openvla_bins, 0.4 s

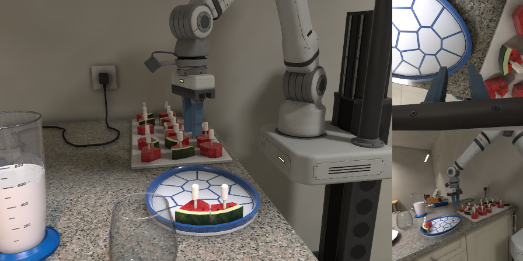R -7 -4 766, 1 96 27, -48 -23 85, 28. Camera 323, -1 -96 -28

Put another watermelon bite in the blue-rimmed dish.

110 109 196 128 117 125 64
